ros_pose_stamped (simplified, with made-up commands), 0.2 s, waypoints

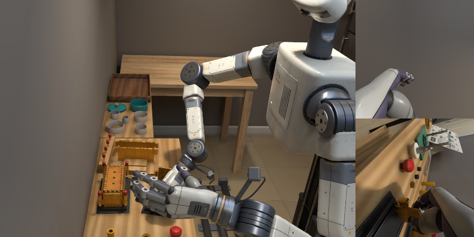R 479 -74 62, 63 -17 -76, 25 97 -1, 1, tips 16 41 124, 21 56 124, 4 58 126, -13 61 122, -28 63 109. L 517 317 474, 52 -85 3, -84 -52 -19, 96, tips 15 12 123, 21 -106 124, 4 -106 125, -13 -107 122, -28 -104 102. Base. Camera 575 958 953, -12 -87 -47, -99 11 6
right_pose: {position: {x: 0.4791, y: -0.0739, z: 0.0615}, orientation: {x: 0.115, y: 0.930, z: -0.049, w: 0.345}}
right_gripper: {position: 0.0011}
right_thumb: {thumb_x: 0.0155, thumb_y: 0.0409, thumb_z: 0.1243}
right_index: {index_x: 0.0214, index_y: 0.0564, index_z: 0.1241}
right_middle: {middle_x: 0.0039, middle_y: 0.0575, middle_z: 0.1260}
right_ring: {ring_x: -0.0128, ring_y: 0.0607, ring_z: 0.1220}
right_little: {little_x: -0.0279, little_y: 0.0632, little_z: 0.1092}
left_pose: {position: {x: 0.5168, y: 0.3171, z: 0.4740}, orientation: {x: 0.571, y: -0.396, z: 0.657, w: 0.291}}
left_gripper: {position: 0.0960}
left_thumb: {thumb_x: 0.0150, thumb_y: 0.0120, thumb_z: 0.1231}
left_index: {index_x: 0.0211, index_y: -0.1056, index_z: 0.1242}
left_middle: {middle_x: 0.0040, middle_y: -0.1062, middle_z: 0.1253}
left_ring: {ring_x: -0.0126, ring_y: -0.1069, ring_z: 0.1215}
left_little: {little_x: -0.0281, little_y: -0.1044, little_z: 0.1022}
base: {forward: 0.0000, left: 0.0000, turn_left: 0.000}

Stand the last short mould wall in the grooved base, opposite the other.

right_pose: {position: {x: 0.4795, y: -0.0747, z: 0.0603}, orientation: {x: 0.114, y: 0.931, z: -0.049, w: 0.344}}
right_gripper: {position: 0.0088}
right_thumb: {thumb_x: 0.0155, thumb_y: 0.0359, thumb_z: 0.1243}
right_index: {index_x: 0.0214, index_y: 0.0614, index_z: 0.1241}
right_middle: {middle_x: 0.0039, middle_y: 0.0625, middle_z: 0.1250}
right_ring: {ring_x: -0.0118, ring_y: 0.0657, ring_z: 0.1220}
right_little: {little_x: -0.0279, little_y: 0.0692, little_z: 0.1092}
left_pose: {position: {x: 0.5176, y: 0.3169, z: 0.4738}, orientation: {x: 0.571, y: -0.396, z: 0.657, w: 0.292}}
base: {forward: 0.0000, left: -0.0002, turn_left: 0.000}
